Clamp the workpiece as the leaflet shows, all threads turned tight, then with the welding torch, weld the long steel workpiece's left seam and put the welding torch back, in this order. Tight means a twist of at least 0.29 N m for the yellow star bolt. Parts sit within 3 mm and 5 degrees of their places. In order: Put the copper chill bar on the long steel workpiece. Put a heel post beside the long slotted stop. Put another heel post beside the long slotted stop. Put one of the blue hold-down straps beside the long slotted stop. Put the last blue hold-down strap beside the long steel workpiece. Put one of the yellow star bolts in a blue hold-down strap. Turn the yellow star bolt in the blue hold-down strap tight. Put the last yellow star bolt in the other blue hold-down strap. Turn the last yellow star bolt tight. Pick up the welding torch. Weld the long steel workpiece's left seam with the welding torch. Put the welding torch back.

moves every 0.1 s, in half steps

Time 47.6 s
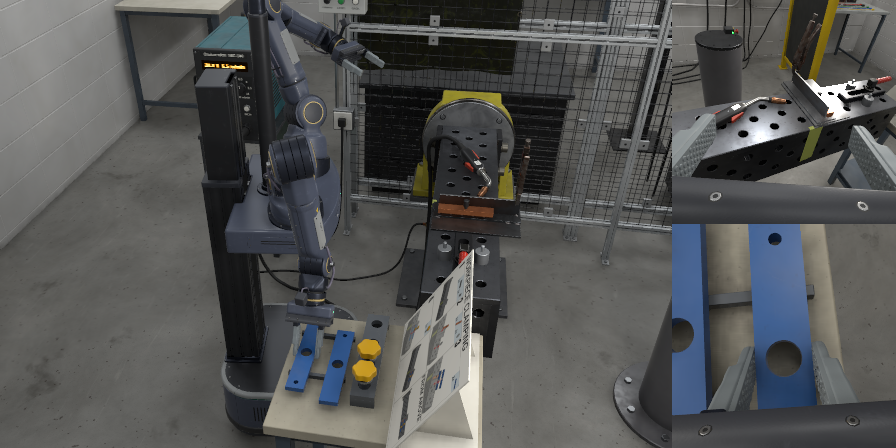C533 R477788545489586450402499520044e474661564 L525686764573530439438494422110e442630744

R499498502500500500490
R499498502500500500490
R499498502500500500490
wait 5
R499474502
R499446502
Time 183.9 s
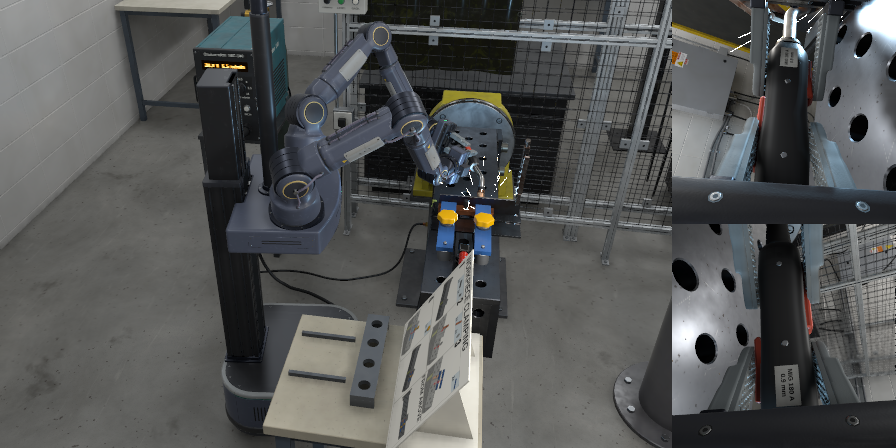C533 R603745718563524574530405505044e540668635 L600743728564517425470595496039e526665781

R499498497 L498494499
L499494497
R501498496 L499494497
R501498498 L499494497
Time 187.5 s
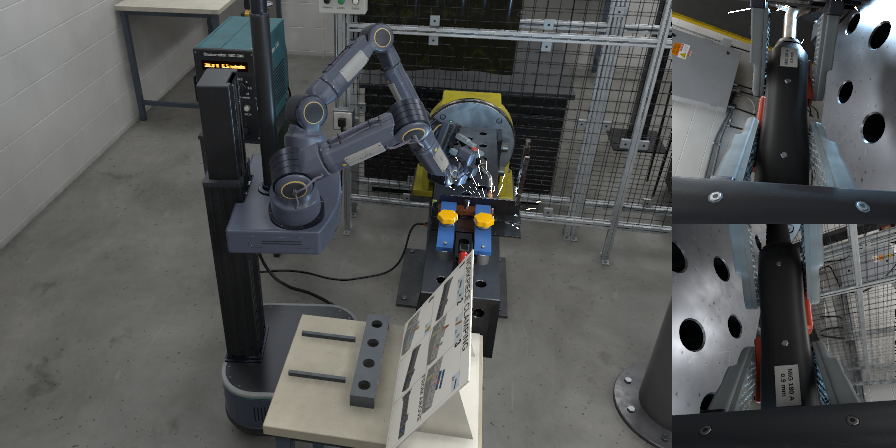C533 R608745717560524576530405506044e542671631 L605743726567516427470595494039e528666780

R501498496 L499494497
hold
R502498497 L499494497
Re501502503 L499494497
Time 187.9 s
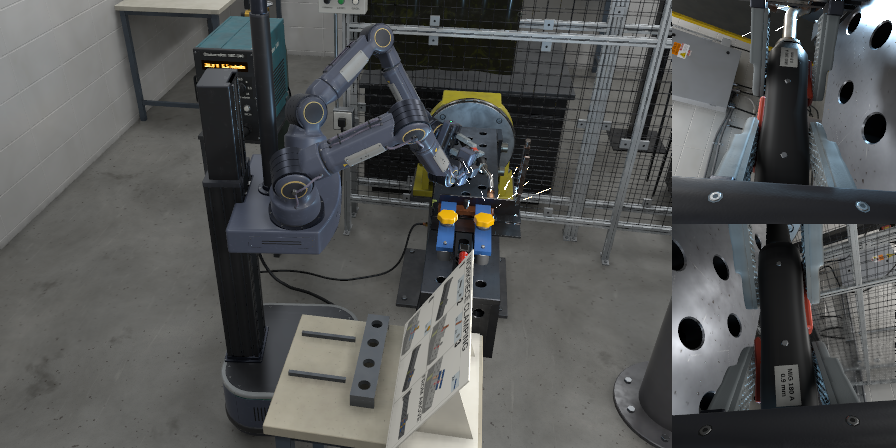C533 R608745716560524577530405506044e542671631 L605743726567516427470595494039e528666780

R502498497500500500500 L499494497501500498500
L499494497
L499494497
R501498496500500500500 L499494497499500497500
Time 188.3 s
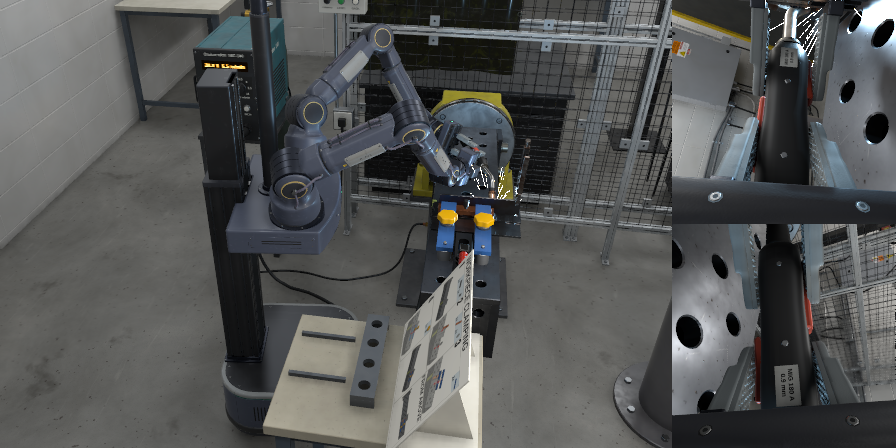C533 R609745716560524577530405506044e542671631 L606743726567517428470595494039e528666779

R502498497 L499494497
L501494498
R501498496499500502500
R499498497 L499494497
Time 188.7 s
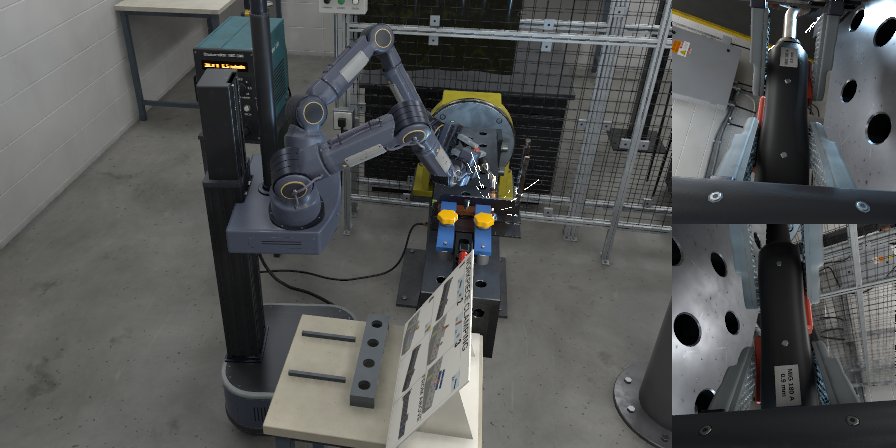C533 R610745716559524577530405506044e542671630 L606743726567517428470595494039e528666779

R499498497 L499494497501500498500
R501498496 L499494497
R502498497500498500500 L499494497
L501494498
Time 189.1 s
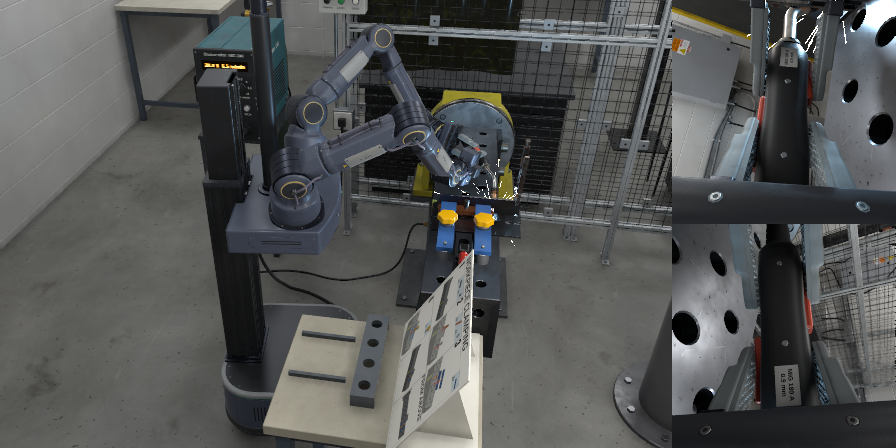C533 R610744716559524577530405506044e542672630 L607743726568517428470595494039e528666779

L499496497
R499498497 L499494497499500497500
R499498497 L499494497
R501498496
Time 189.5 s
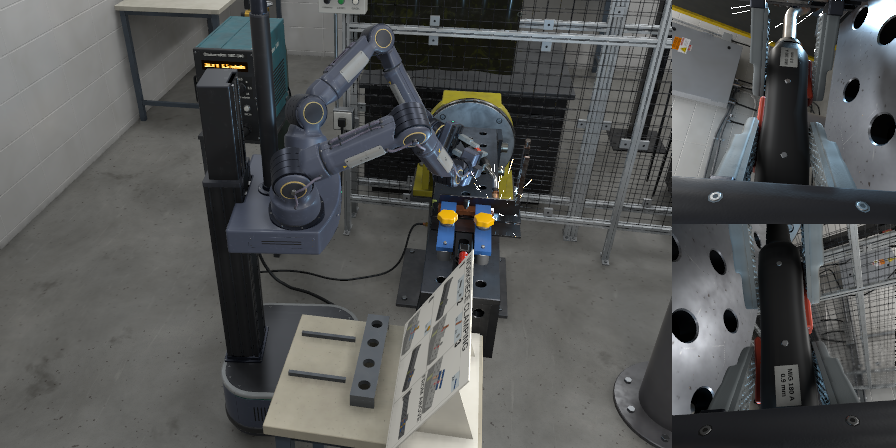C533 R611744716558524578530405507044e542672629 L607743725568517429470595493039e528666779

R501498496 L499494497
R502498497 L501494498
L501494498
R501498496500500500500 L499494497
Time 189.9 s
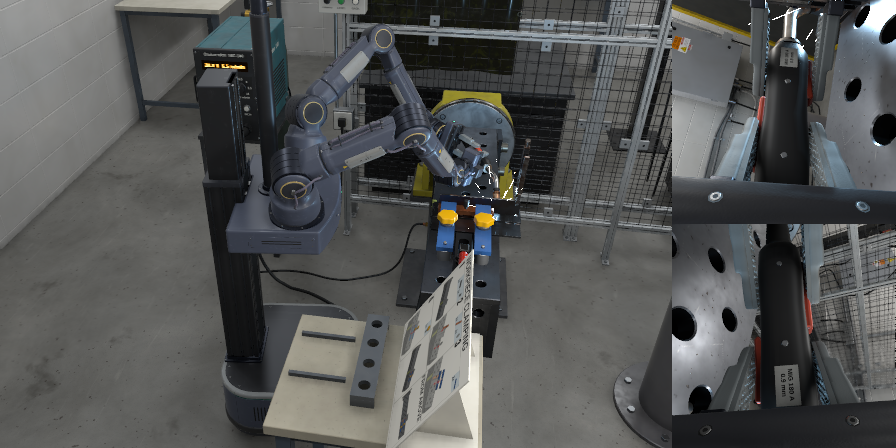C533 R611745716558524578530405507044e542673629 L608743725568517429470595493039e529666779

R501498496 L499494497
L499494497
R499498497 L499494497
R499498497500498500500 L499494497501500498500
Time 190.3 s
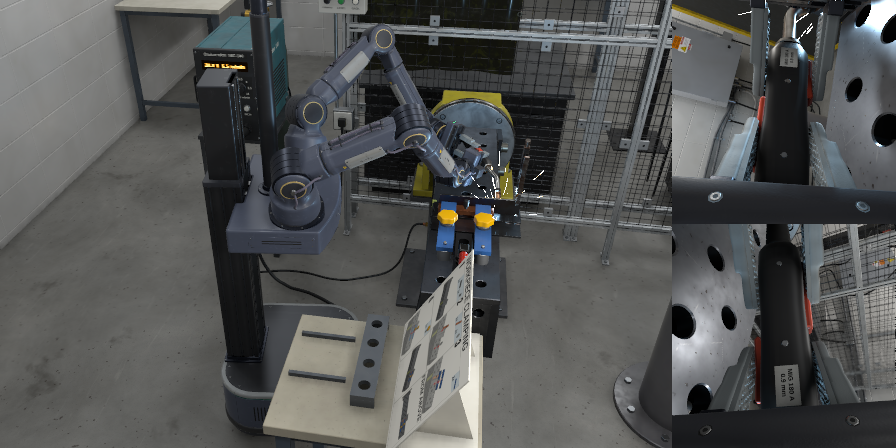C533 R612745715558524578530405507044e543673629 L608743725569517429470595493039e529667779

R499498497
hold
hold
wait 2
R499498497 L498494499
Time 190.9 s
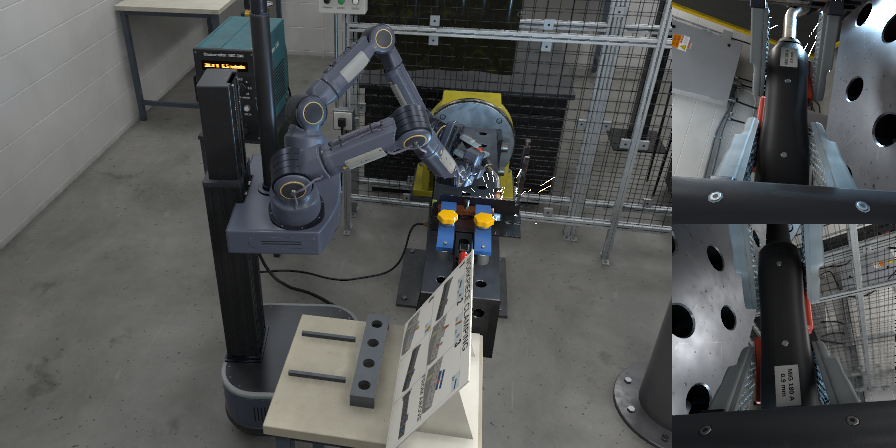C533 R612745715557524578530405507044e543673628 L608743725569517430470595493039e529666779

L499494497
R501498496 L499494497
R501498496 L499494497
L499494497499500497500
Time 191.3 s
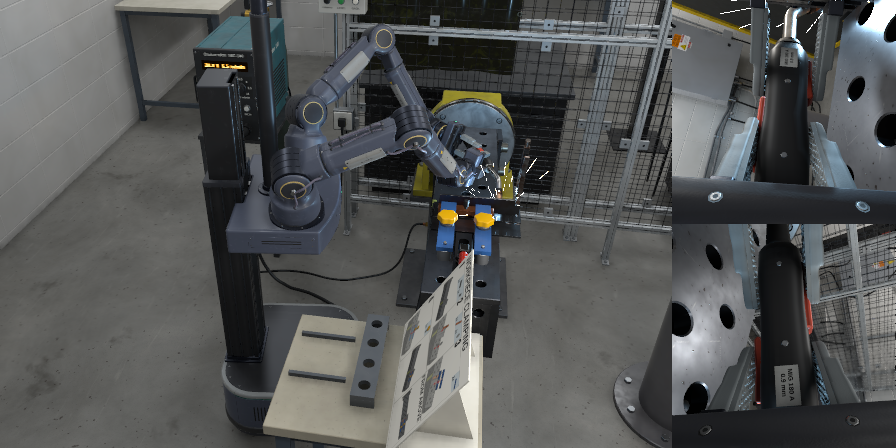C533 R613744715557524579530405507044e543674628 L609743725569517430470595493039e529666778

R501498496 L499494497
L499494497
R502498497 L501494498
L501494498
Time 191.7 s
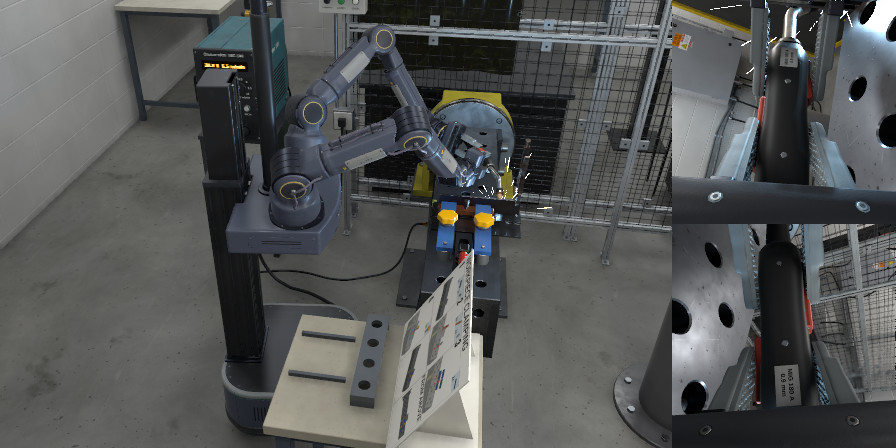C533 R613744715557524579530405507044e543674628 L610743725569517430470595493039e529667778

R501498496
R501498496500498500500 L499494497
L499494497
R501498496 L499494497501500498500
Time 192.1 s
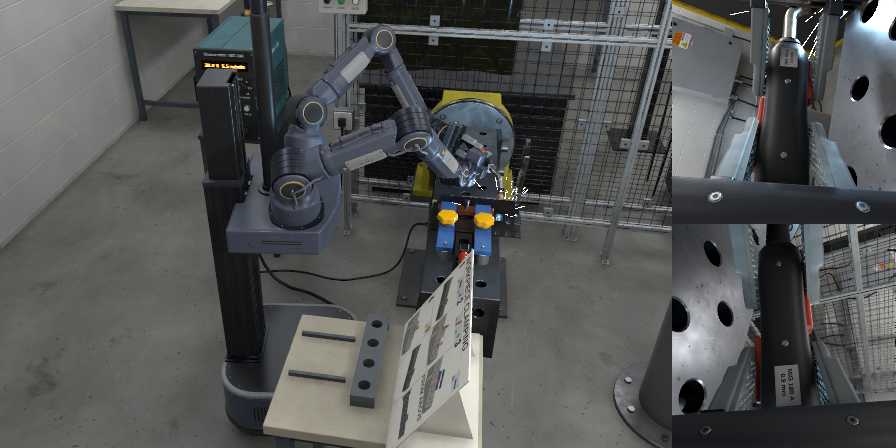C533 R614744715556524579530405507044e543675628 L610743724570517430470595493039e529667778

R499498497 L499494497
R501498496 L499494497
L499494497
R501498496499500502500 L499494497
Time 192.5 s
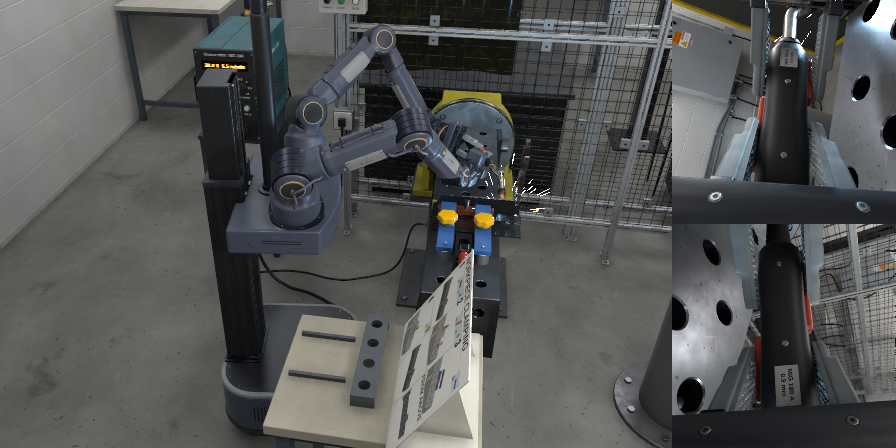C533 R614744715556523579530405507044e543675627 L611743724570517431470595493039e530667778

L499494497
R502498497e501500506 L499494497499500497500
R502498497500500500500e501500506 L499494497
L501494498
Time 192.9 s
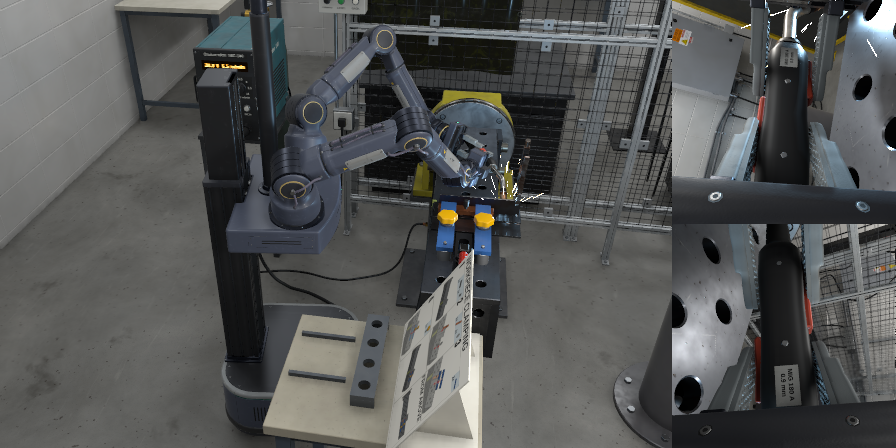C533 R615744715556524580530405508044e543675628 L611743724571517431470595492039e530667778

R501498496 L501494496
R501498496500500500500
R501498496 L499494497
L499494497
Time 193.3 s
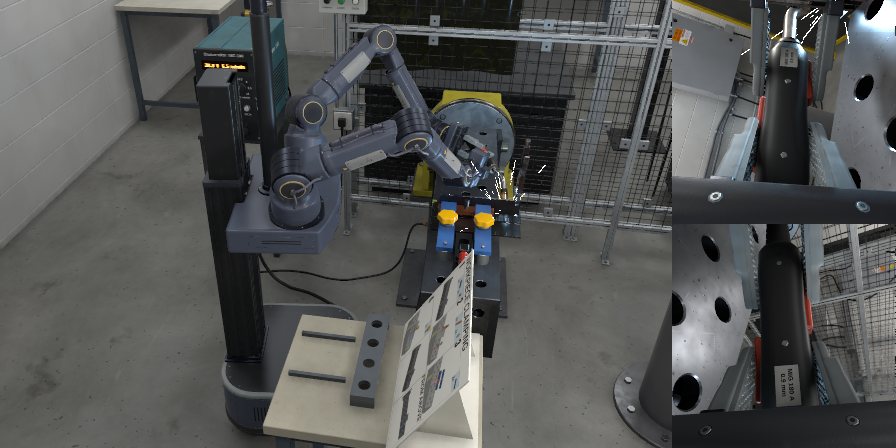C533 R615744714555524580530405508044e544675628 L612743724571517431470595492039e530667778

R502498497 L499494497
L499494497501500498500
R501498496500500500500 L501494496
R501498496
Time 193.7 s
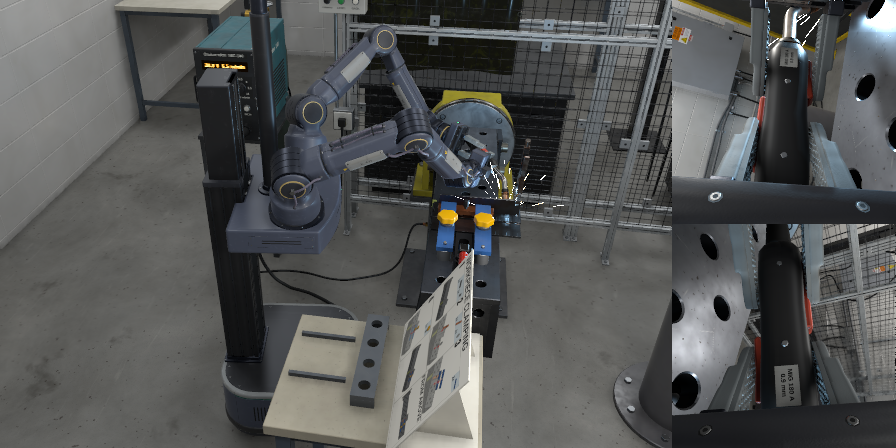C533 R616744714555524580530405508044e544675627 L612743724571517432470595493039e530667777

L501494498
R501498498500498500500 L501494498
hold
R501498496 L501494496
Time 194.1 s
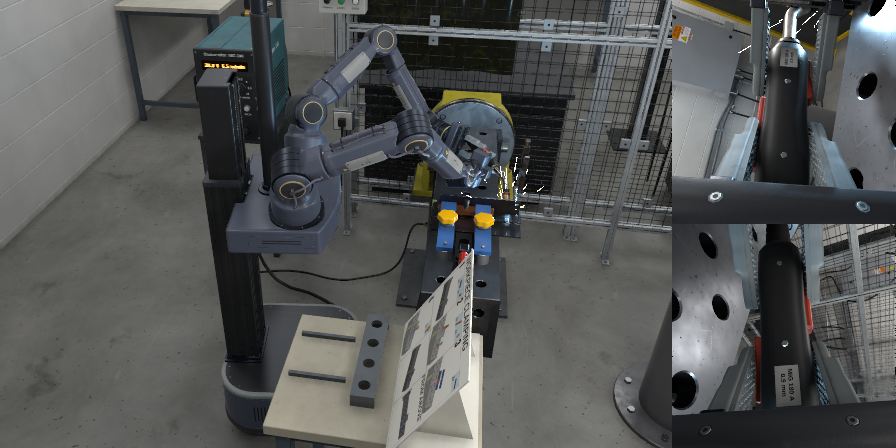C533 R617745714555524580530405508044e544676627 L613743724572517432470595492039e530667777

L501494496499502497500
R501498496
L499494497
R501498496
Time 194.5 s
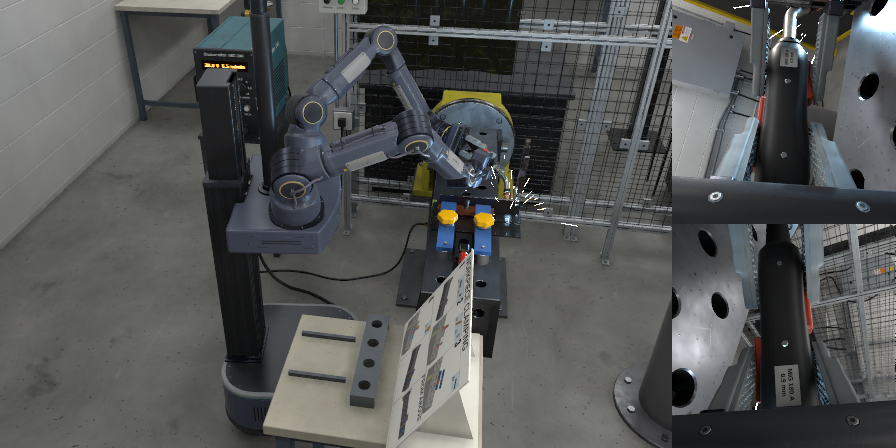C533 R617745714554524581529405508044e544676627 L613743723572517432470595492039e531667777

R501498496 L501494496
R501498496 L501494496499500497500
R501498496
L499492497
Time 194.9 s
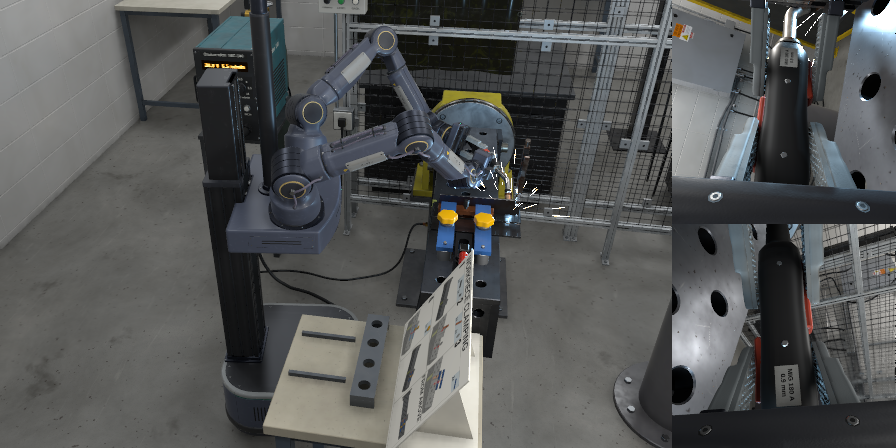C533 R618745714554524581529405508044e544676627 L614743723572517433471595492039e531668777

R502496497499500502500 L501492498
L502494497
R501498496500500500500
R499498497 L499494497
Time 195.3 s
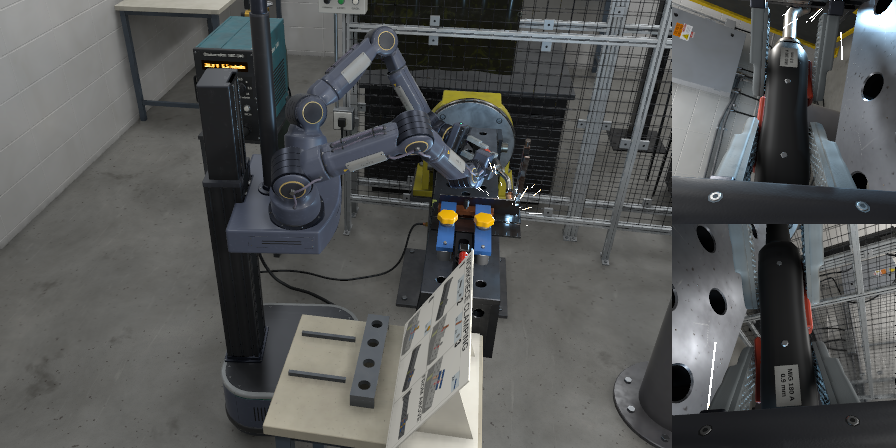C533 R618744713554524581529405508044e544677627 L614743723572517433471595492039e531668777

R499498497 L499494497
R501498496 L499494497
R501498496500498500500 L501494496501500498500
R501498496
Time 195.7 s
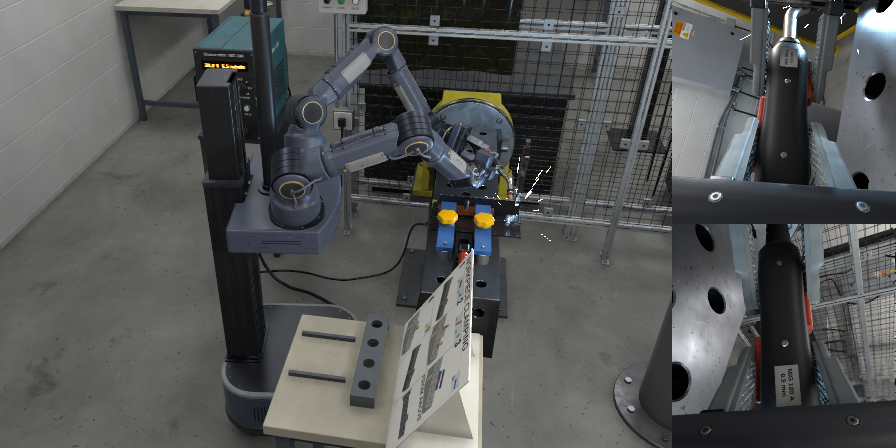C533 R619744713553524581529405508044e544677627 L615743723573517434471595492039e531668777

R501498496 L499494497
L501494498
R501498496
R501498496 L501494496
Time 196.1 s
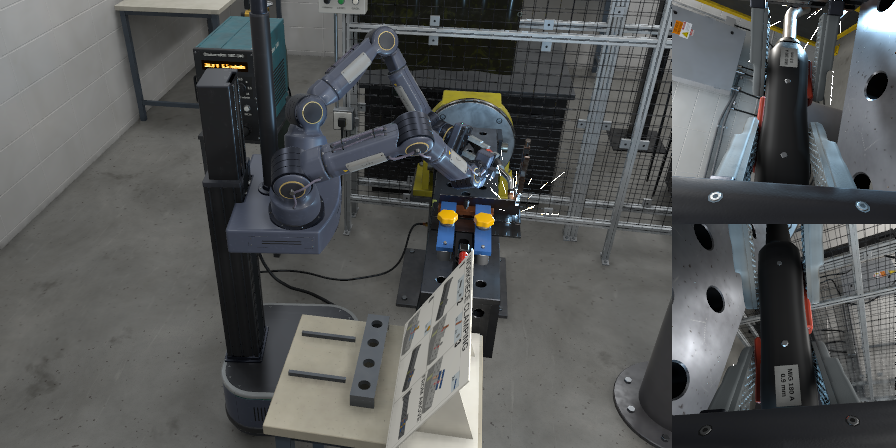C533 R619744713553523582529405508044e544677627 L615743723573517434471595492039e531668776

R501498496 L501494496
R501498496
L499494497
R501498496 L499494497499500497500
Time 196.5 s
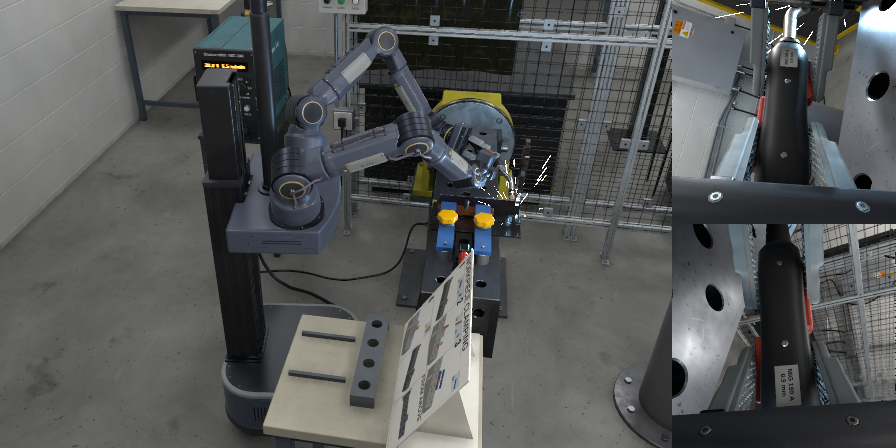C533 R620744713553523582529405508044e545678627 L616743722573517434471595492039e532668776

R502500497500498500500 L502496497
hold
R499498497 L499494497
R501496496 L499492497
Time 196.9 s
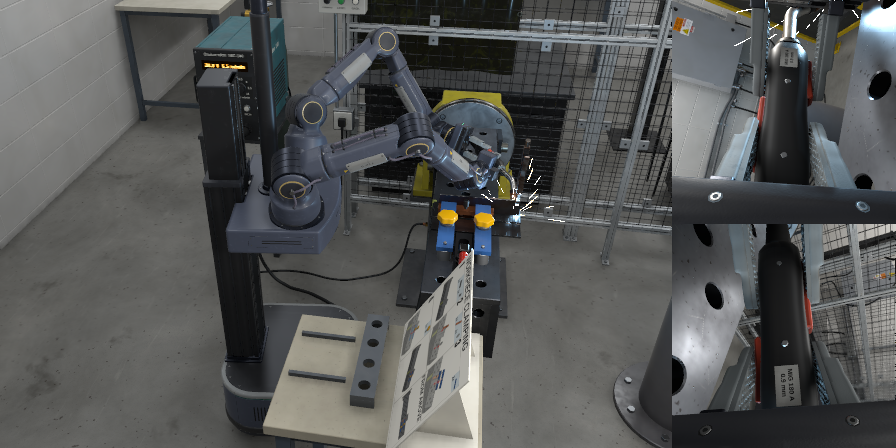C533 R621744713552524582529405509044e545678627 L616743722574517435471595491039e532668776

L501492496
R501498496 L501494496
R501498496 L501494496
R501498496
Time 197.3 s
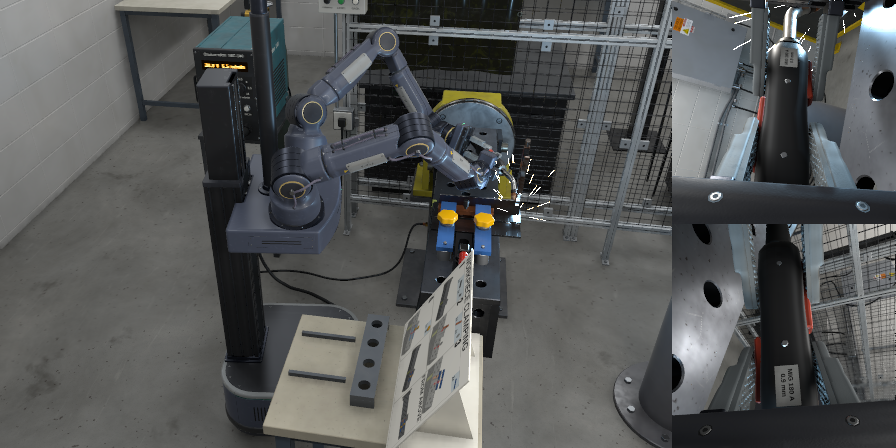C533 R621744713552524582529405509044e545678627 L617743722574517435471595491039e532668776

R501498496 L501494496
R501498496 L501494496499502497500
R501498496499498502500
L499494497
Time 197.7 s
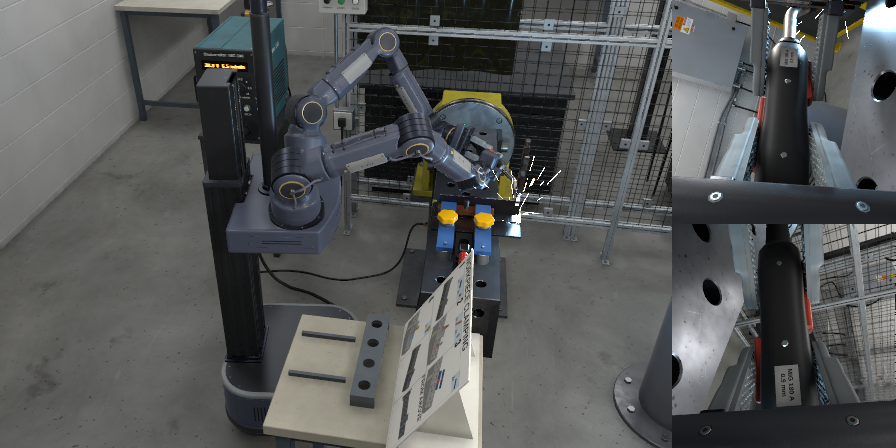C533 R622744712551524582529405509044e545678627 L617743722574517435471595491039e532668776

R499498497 L499494497499502497500
R499498497500500500500 L499494497
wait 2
R498498496500500500522
hold
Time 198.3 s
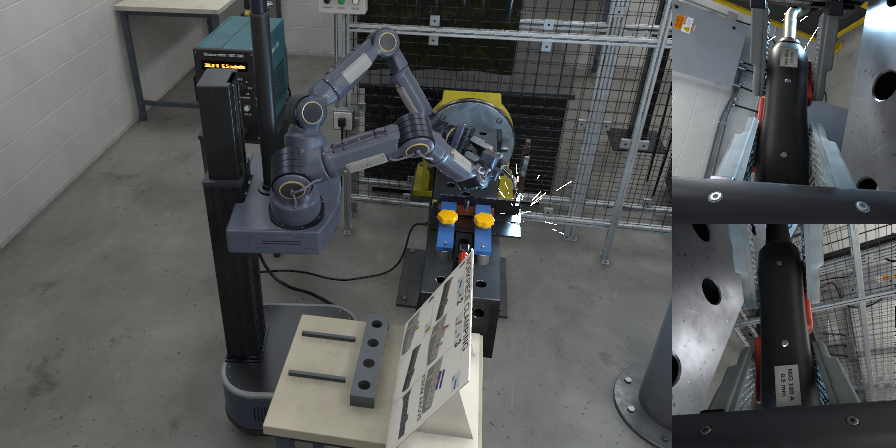C533 R622744712551524583529405509044e545679627 L618743722575516435471595491039e532668776

hold
hold
hold
hold
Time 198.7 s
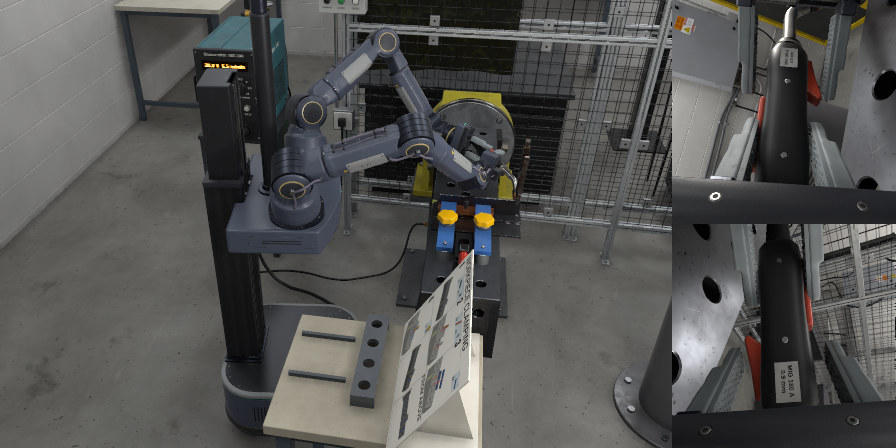C533 R622744712551524583529405509066e545679627 L617743722574516435471595491039e532668776

hold
hold
hold
R484488480500500500534
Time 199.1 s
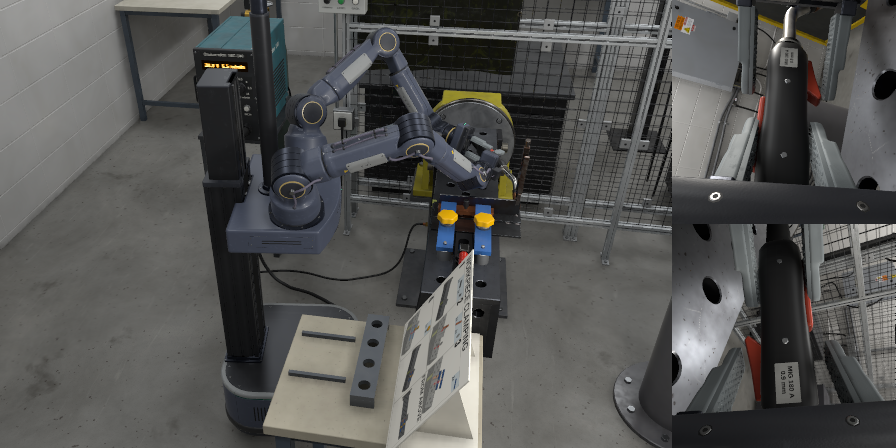C533 R622744712551524583529405509066e545679627 L617743722574516435471595491039e532668776

R473478458
R456468435502502501500
R446464426499506504500 L498492499500502500500
R434466430498514511500 L498484518499502502500
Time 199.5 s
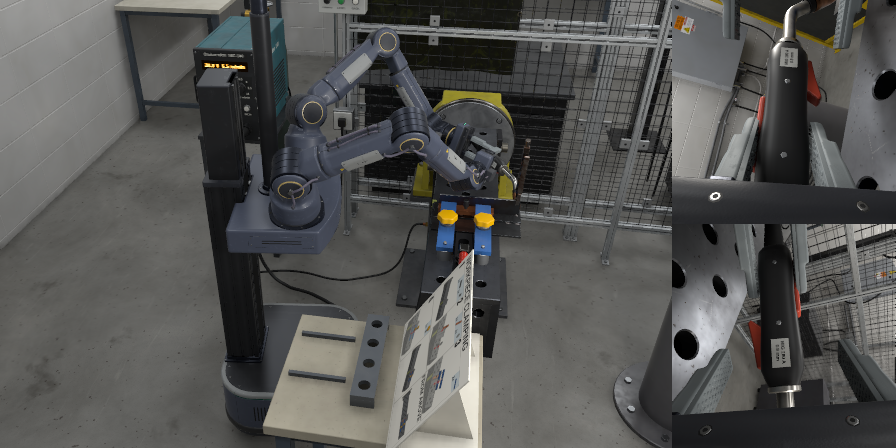C533 R614739701553525581531405509095e539669618 L618743722574517435471595491039e532668776

R429474444496522517500e447426472 L495474540498502503500
R430484461496528521500e448428499 L493472551496502514500
R434488469497530522500e448430516 L491476549492502526500
R437490473497530522500 L491488539491502532500
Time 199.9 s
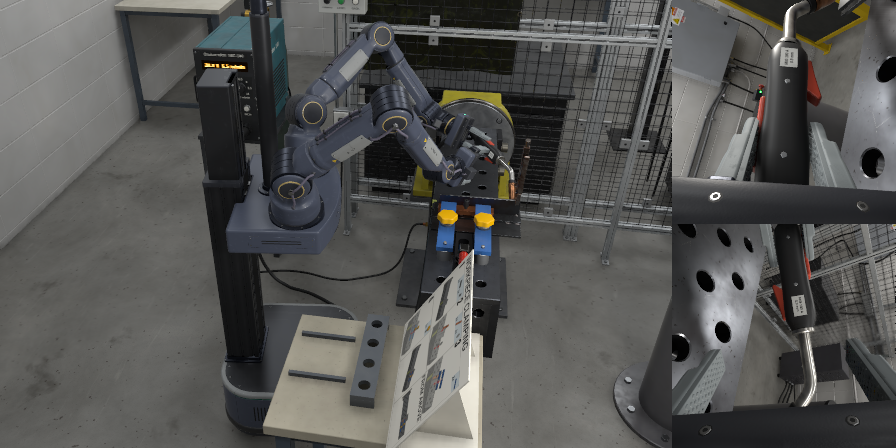C533 R601735691563534570545411504100e528654616 L616739731571523434460591489039e527663777

R435492472496530524500 L491500532491502535500
R433490470495532523500 L489508524491502535500
R433490470495532523500 L488506521491502532500
R433490470495530523500 L487508520491502532500
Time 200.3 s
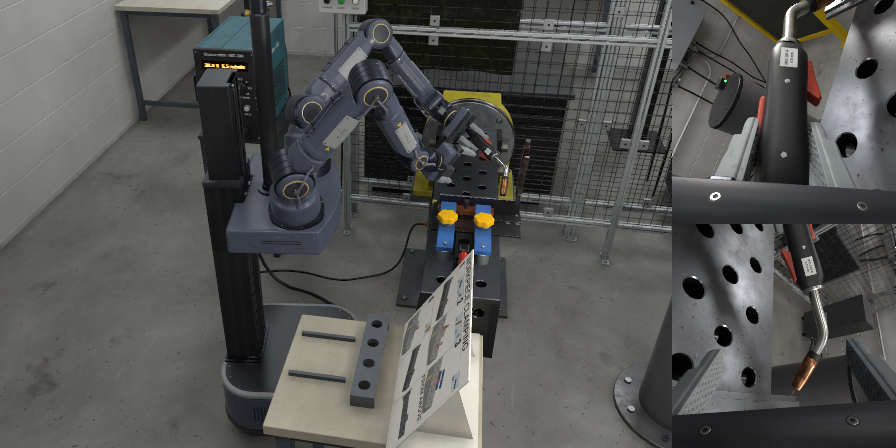C533 R588733685570547554559419495100e515641622 L615741736563535431439578484039e526660775

R434492469496530524500 L486508522492504533500
R436490470496530524500 L487508523491502535500
R438490474496528521500 L488506521491502535500
R451492480496522517500 L487506520492502533500
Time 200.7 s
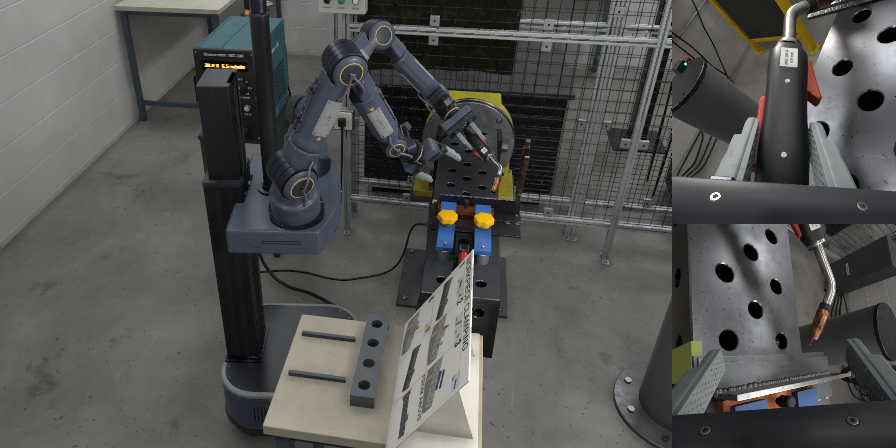C533 R575732679571560538569429483100e500631629 L612744741551545427421558481039e528661773

R467496485498516511500 L487506520492502533500
R482496491498508506500 L487506520491502535500
L487506520491502535500
L488514518492502533500
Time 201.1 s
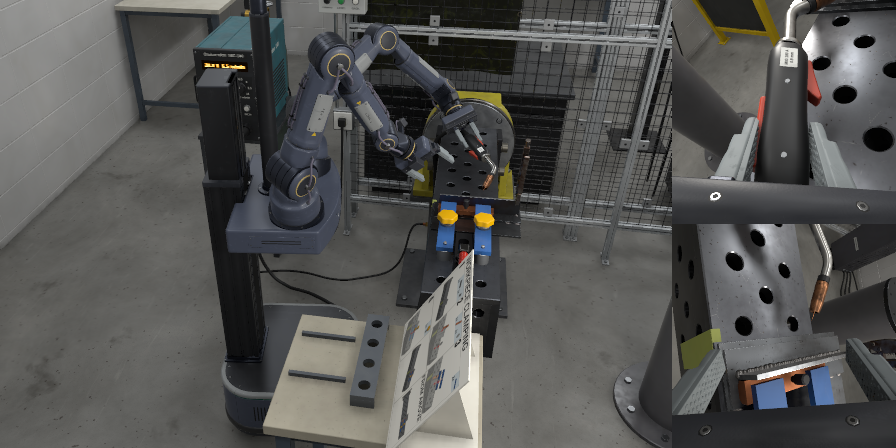C533 R570731677570564532571433479100e494629632 L610746745539551423410539480039e532664772

L488526514491500532500
L493542510493500529500
L498550503495500523500
L498548499497502512500
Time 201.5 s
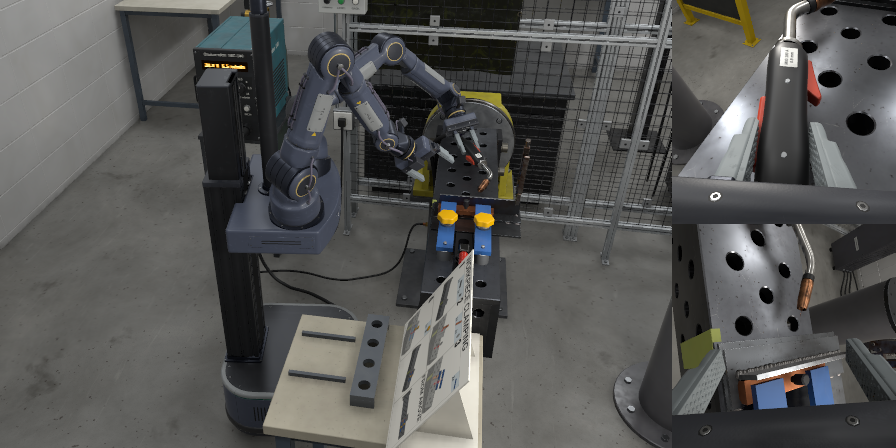C533 R570731677570564532571433479100e494629632 L609755748526554420403515479039e538673771

L497532498497500505500
L497514498
hold
L498496499497500501500
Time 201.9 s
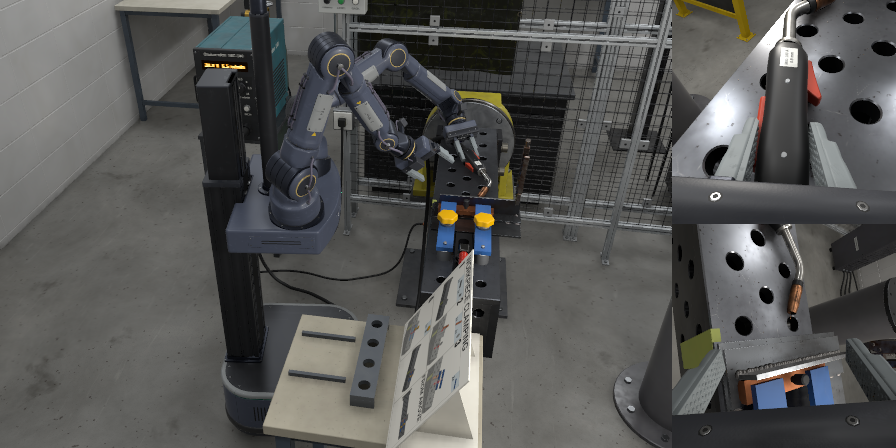C533 R570731677570564532571433479100e494629632 L609760748524555420403513479039e539676772

hold
hold
L497496498496500499500
L498498496497500501523
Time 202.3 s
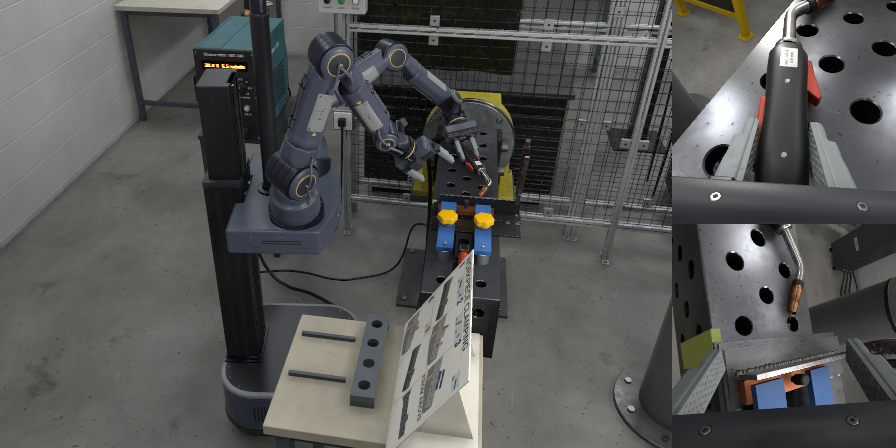C533 R570731677570564532571433479100e494629632 L609760748524555420403512479039e539677772

hold
hold
L497498498498500499500
hold
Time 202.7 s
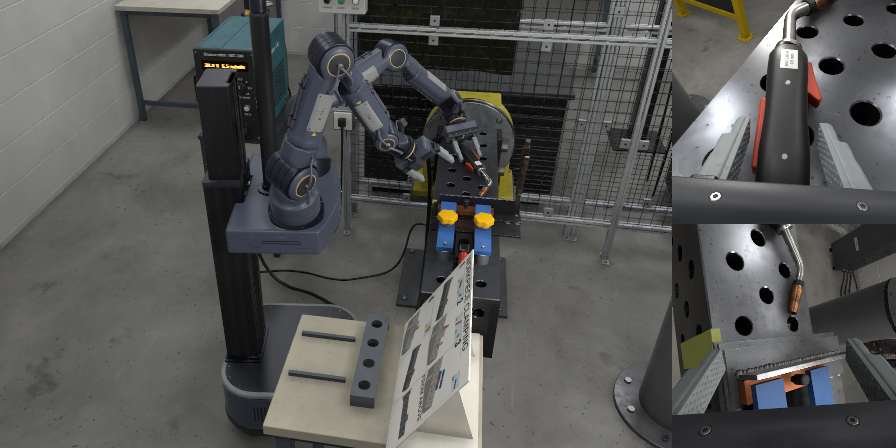C533 R570731677570564532571433479100e494629632 L609760748524554420403512479061e539677772

hold
hold
hold
hold
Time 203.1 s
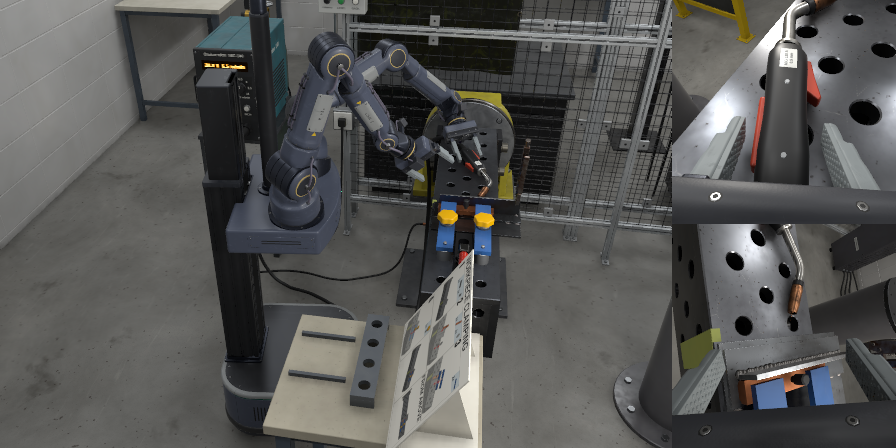C533 R570731677570564532571433479100e494629632 L609760748524554419403512479062e539677772

hold
L497478501
L497456505
L494432513
